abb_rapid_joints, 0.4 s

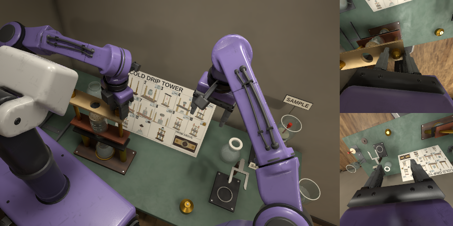R joints 140 39 77 92 1 -137 96, 431 -159 1203, 0 0 -100, -18 98 0, 74. L joints 117 43 94 121 -19 -122 -65, 351 104 1075, 0 0 -100, -15 -99 0, 40. Torso joints 697. Base. Camera 12 -266 1729, 54 29 -79, 59 -80 11
T_ROB_R: MoveAbsJ [139.6,38.5,77.1,92.2,0.9,-136.5,96.4], vmax, fine, tool0;
T_ROB_R: g_MoveTo 73.8;
T_ROB_L: MoveAbsJ [117.0,43.4,94.1,121.4,-18.6,-122.4,-65.1], vmax, fine, tool0;
T_ROB_L: g_MoveTo 39.8;
Set_torso [697.4];
Set_base [0.0,0.0,0.0];

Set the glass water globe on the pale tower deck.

T_ROB_R: MoveAbsJ [139.4,38.6,77.2,92.4,0.5,-136.2,96.3], vmax, fine, tool0;
T_ROB_L: MoveAbsJ [120.3,44.2,93.6,117.9,-15.2,-125.4,-61.4], vmax, fine, tool0;
Set_torso [699.2];
